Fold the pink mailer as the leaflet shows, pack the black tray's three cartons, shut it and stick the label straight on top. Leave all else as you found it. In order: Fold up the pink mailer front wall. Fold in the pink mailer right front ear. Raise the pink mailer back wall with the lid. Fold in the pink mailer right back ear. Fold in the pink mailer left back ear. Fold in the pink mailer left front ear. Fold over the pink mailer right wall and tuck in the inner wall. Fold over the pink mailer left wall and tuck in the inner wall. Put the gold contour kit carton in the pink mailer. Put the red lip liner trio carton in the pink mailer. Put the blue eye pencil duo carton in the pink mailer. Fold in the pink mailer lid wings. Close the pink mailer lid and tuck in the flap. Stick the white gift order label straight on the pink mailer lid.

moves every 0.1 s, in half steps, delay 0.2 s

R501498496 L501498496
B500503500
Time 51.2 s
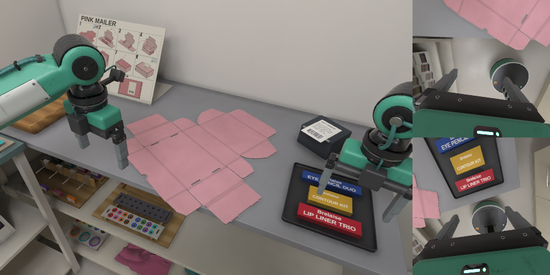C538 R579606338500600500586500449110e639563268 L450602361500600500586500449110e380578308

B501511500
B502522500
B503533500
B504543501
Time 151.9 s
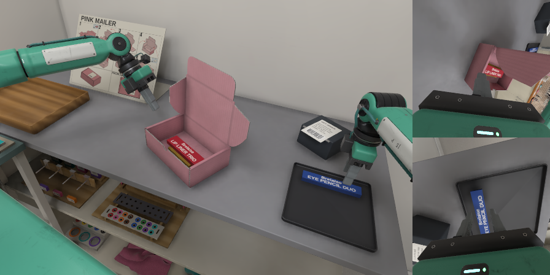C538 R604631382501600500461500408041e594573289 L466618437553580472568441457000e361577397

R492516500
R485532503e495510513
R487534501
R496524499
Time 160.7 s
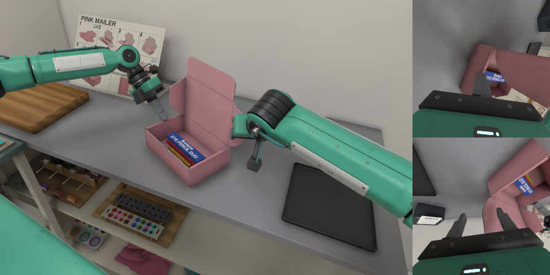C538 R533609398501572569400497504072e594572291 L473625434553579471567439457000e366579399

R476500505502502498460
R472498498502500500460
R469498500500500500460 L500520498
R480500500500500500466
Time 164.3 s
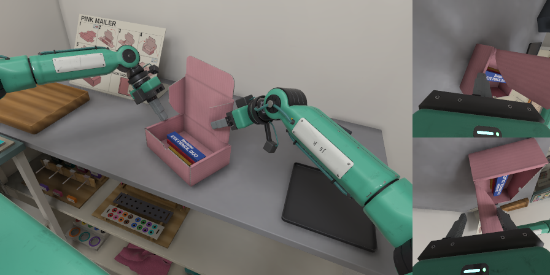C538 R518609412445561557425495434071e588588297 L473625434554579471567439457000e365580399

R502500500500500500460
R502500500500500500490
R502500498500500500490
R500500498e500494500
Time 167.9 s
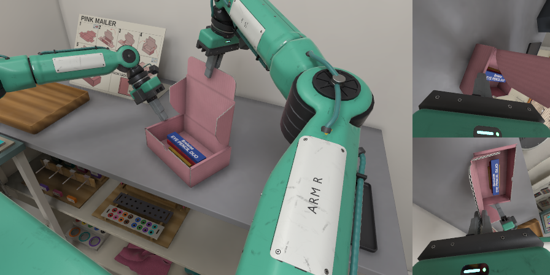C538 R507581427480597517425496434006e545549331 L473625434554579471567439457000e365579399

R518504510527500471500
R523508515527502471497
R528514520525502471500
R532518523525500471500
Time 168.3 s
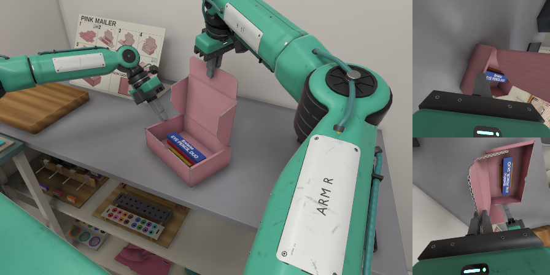C538 R510582429498594533426521436004e549546328 L473625434554579471567439457000e366579399

R534524524527500469505
R536532524527500469500
R536540524525502469500
R534544524525502469500
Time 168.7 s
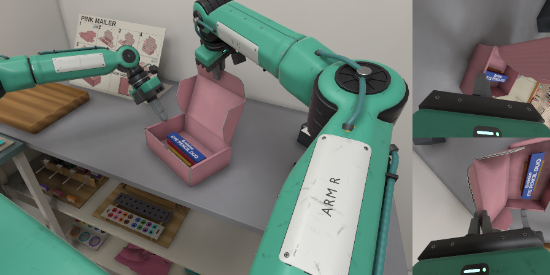C538 R516586434517585549433547442006e552545326 L473625434554579471567439457000e366579399

R530548523527500469500
R526550520527500469500
R523554517527500471500
R519556514525500471500e489520512
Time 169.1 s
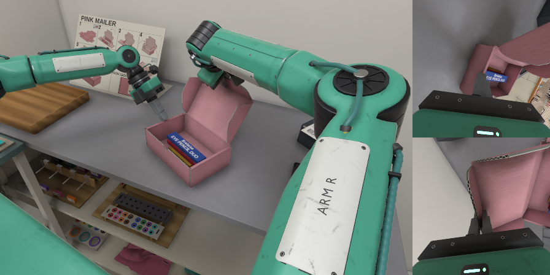C538 R522594439534569564446570453006e553546326 L473625434554579471567439457000e366579399

R518562512525500471500e484526517
R514562509524500472500
R507544504514500483500
R498518498503500495514
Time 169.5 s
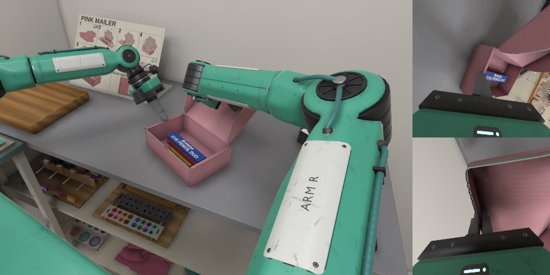C538 R526605442546548575462587468006e551550328 L473625434554579471567439457000e366579399

R493498494492500509500
R491488492484500517500
R495478495481500521500
R495476495481500521530
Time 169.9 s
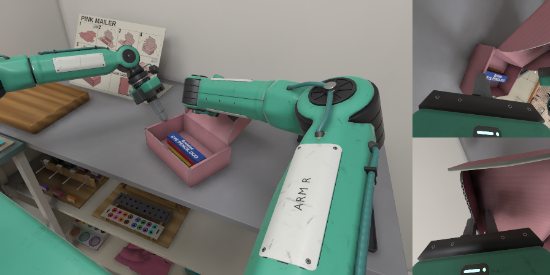C538 R525606442545551573460585466020e551551328 L473625434554579471567439457000e366579399

R493470492481500522500
R490466488480500524500
R488460487480500524500
R488460487481500522500
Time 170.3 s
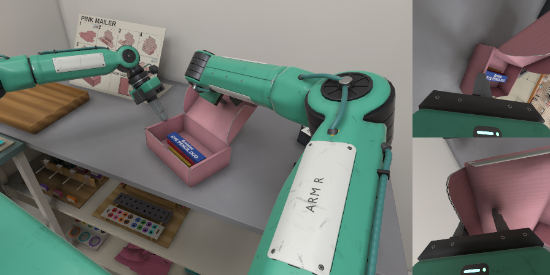C538 R523600440536567565448572455051e552548326 L473625434554579471567439457000e365579399

R486460487481500522500
R486462487481500521500
R492476490487500514500
R497490495
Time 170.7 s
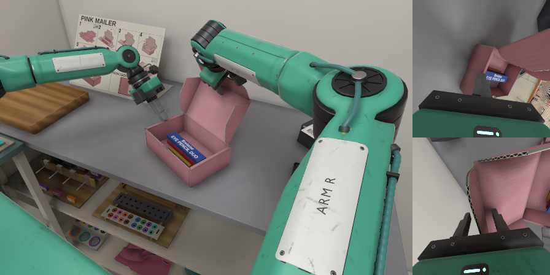C538 R520592438524580555437556446050e552546326 L473625434554579471567439457000e365579399

hold
hold
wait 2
R496508491489502504540
R489516483476506507540
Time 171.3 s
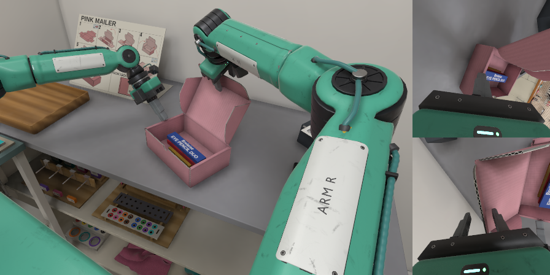C538 R520591437522582553436553444050e552546326 L473625434554579471567439457000e365579399

R486518481469506510540
R486518479469506510540
R486518479469508510540
R484518478469508510540
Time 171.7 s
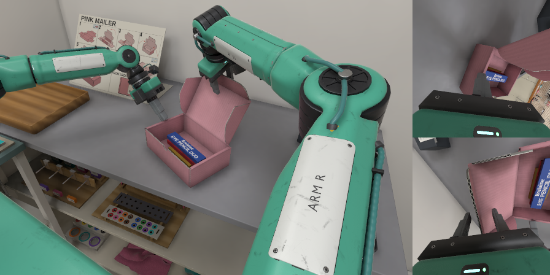C538 R518594434519590538432540439050e546548330 L473625434554579471567439457000e366579399

R484518478469506510532
R483516476469506510500
R467508464478504509500
R449496452488502508500
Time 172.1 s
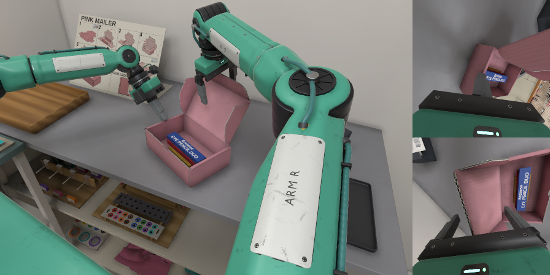C538 R514598430514598516427521435110e537552334 L473625434554579471567439457000e365579399

R443486443
R441484442
R436490443498500502500
R436500445495500505500
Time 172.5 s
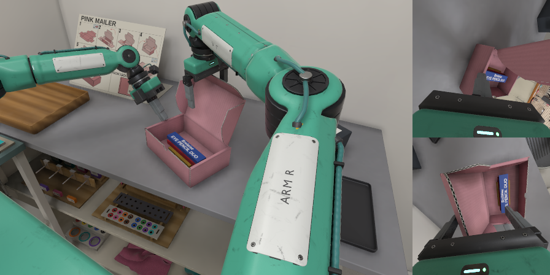C538 R504597420510599508425513435110e540549332 L473625434554579471567439457000e365579399

R438512446492500509500
R440524446489500512500e506512499
R445536449486500517500e507524504
R454544457481500522500
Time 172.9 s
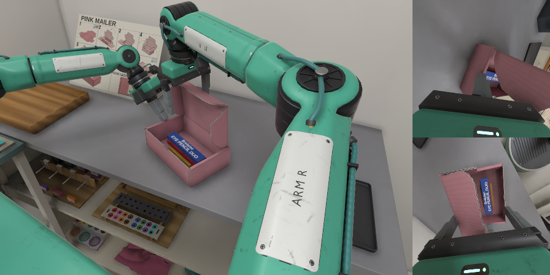C538 R491597409506600505424508435110e542548331 L473625434554579471567439457000e366579399

R473540474478500528500
R490532490476500528500
R500518498484500519500
hold
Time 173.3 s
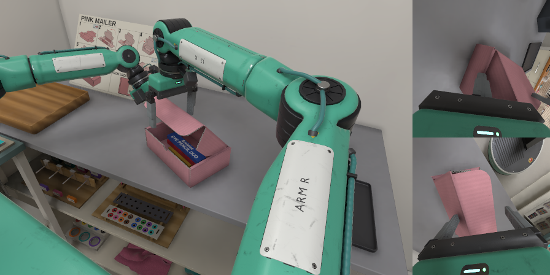C538 R483605402490599492425487435110e544557333 L473625434554579471567439457000e366579399

hold
R500502498500500500462
hold
hold
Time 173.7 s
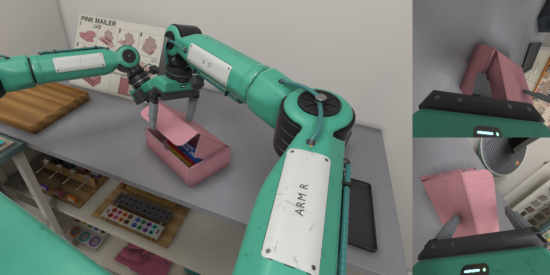C538 R483607402485598487426480436109e544559333 L473625434554579471567439457000e366579399

hold
R500500498500500500494
R502508498508500490500
R504514501519500478494
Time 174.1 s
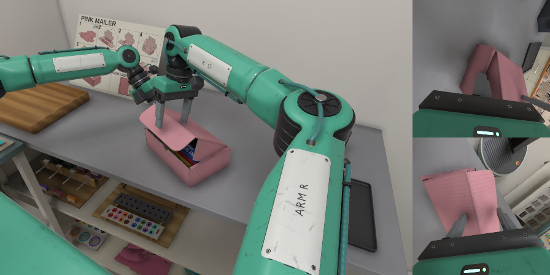C538 R483607402485598487426480436066e544559333 L473625434554579471567439457000e366579399

R504516501527500469500
R502514500528500467493
R504514501527500469500
R506510501527500471492
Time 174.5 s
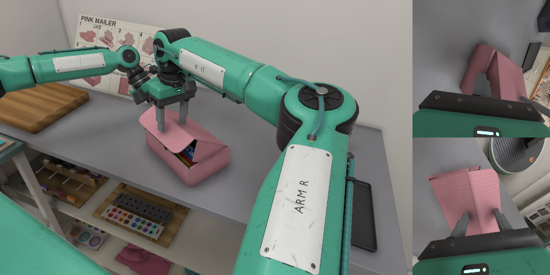C538 R483610402502600501424502435053e543553332 L473625434554579471567439457000e366579399

R507508504524500472500
R507508504524500472493
R509506506525500471500
R509506506522500472490
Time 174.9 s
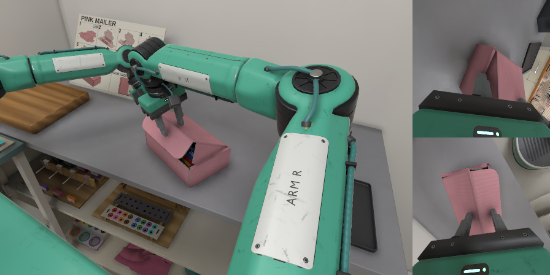C538 R484612403522596519427529438039e540547332 L473625434554579471567439457000e366579399

R507504504514500483492
R504504501506500493500
R505506503503500497500
R505510503
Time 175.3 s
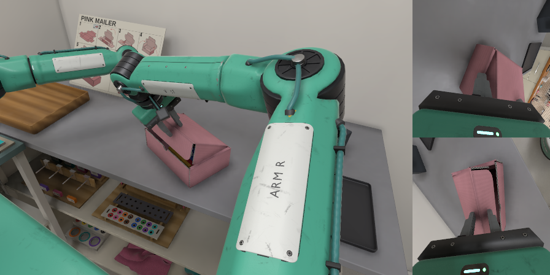C538 R484612404537588531433548443031e537543332 L473625434554579471567439457000e366579399

R502518500
R499526496498500502500
R497530495495500505500
R497530495492500509515
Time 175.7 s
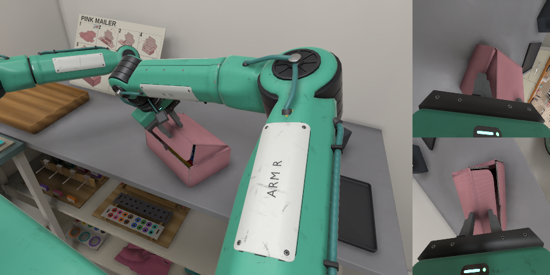C538 R484615404538587532434550443031e536545333 L473625434554579471567439457000e366579399

R495528493486500516500
R490526488481500522528
R485524484481500522500
R483526484484500519510
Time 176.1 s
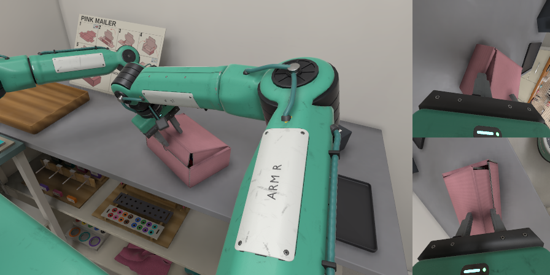C538 R483620402531592526431540440057e539550333 L473625434554579471567439457000e366579399

R485530484489500512500
R488530487
R491526492500500502500
R497520495
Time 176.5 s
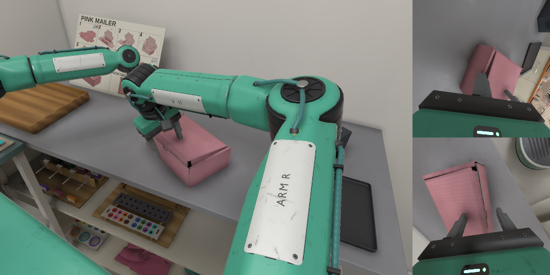C538 R480626400520596517427526437070e540555334 L473625434554579471567439457000e366579399

R500512498
hold
hold
R497474495 L501494496
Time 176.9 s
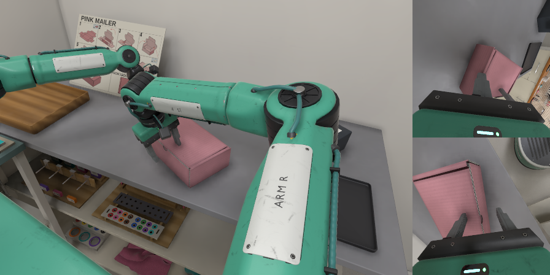C538 R479629399520596518427527437070e540557334 L473625434554579471567439457000e366579399

R496444489500500502465 L501470494
R510416473503494503500 L510448492505506505500
R528406455509490504500 L517440487508512510500
R546406448512492509500 L530452482511518515500
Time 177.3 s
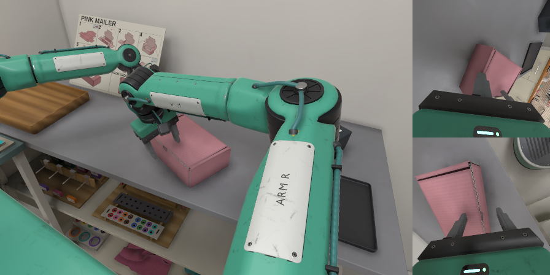C538 R479622398519597517427526437055e543551332 L473622434552580471567440457000e366577399

R551416454512494511500 L537464479512522519500
R535448473507498508500 L539472482512524519500e570462515
R512480490e516488485 L536472483512524519500e571462513
R498498498500500500500 L534472483514524519500
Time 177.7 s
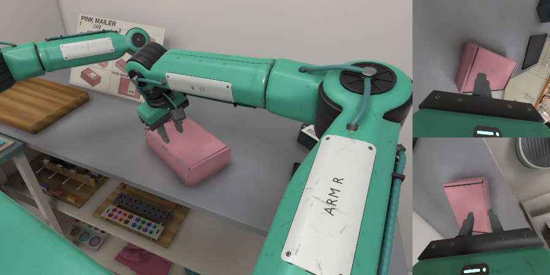C538 R487604389513596527429528435035e557543322 L479613431539587471567451443000e377570402

L532474482512522519500
L523482487508514512500
L512492492503506505500
hold
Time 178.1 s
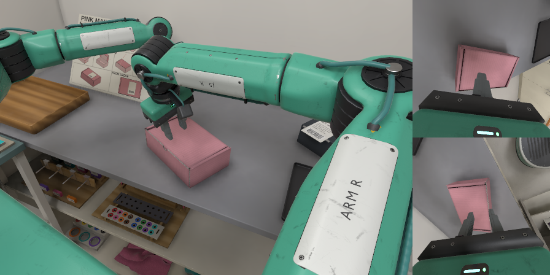C538 R487603389512596527429527435035e557541322 L486608428523594474562465429000e389564403

hold
hold
hold
R503498497
